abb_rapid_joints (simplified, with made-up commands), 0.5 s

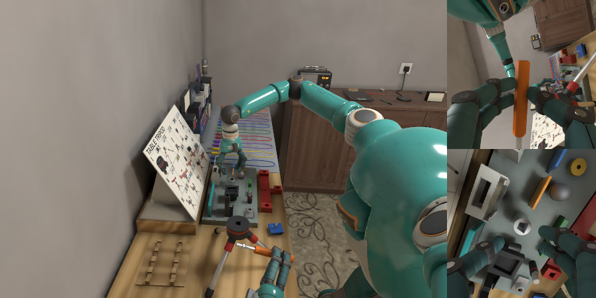R joints 99 85 -82 101 -82 80 8, 491 -356 117, -4 -3 -100, -87 -50 5, 42, tips 0 -30 145, 12 29 147, -12 29 146. L joints 67 86 -74 107 9 71 36, 362 161 209, -25 -96 10, 28 -17 -94, 10, tips 0 14 144, 12 -14 146, -12 -14 146. Torso joints 415. Base. Camera 453 655 747, 6 -88 -47, -100 -8 1
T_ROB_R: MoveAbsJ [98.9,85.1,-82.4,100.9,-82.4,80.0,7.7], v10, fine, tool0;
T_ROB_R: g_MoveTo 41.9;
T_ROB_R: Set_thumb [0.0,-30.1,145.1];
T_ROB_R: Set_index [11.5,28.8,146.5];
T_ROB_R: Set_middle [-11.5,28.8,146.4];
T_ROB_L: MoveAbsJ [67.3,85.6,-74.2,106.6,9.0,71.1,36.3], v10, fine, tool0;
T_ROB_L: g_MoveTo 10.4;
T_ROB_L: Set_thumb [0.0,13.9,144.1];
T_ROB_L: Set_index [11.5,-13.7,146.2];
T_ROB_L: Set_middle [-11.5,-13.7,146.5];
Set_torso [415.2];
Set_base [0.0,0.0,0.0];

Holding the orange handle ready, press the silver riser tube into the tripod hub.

T_ROB_R: MoveAbsJ [96.6,84.5,-82.8,100.2,-83.4,77.3,7.1], v40, fine, tool0;
T_ROB_R: g_MoveTo 42.4;
T_ROB_R: Set_thumb [0.0,-30.4,145.2];
T_ROB_R: Set_index [11.5,29.2,146.6];
T_ROB_R: Set_middle [-11.5,29.2,146.5];
T_ROB_L: g_MoveTo 0.0;
T_ROB_L: Set_thumb [0.0,-16.2,127.0];
T_ROB_L: Set_index [11.5,14.1,131.3];
T_ROB_L: Set_middle [-11.5,15.2,130.6];
Set_base [0.0,-0.2,0.0];
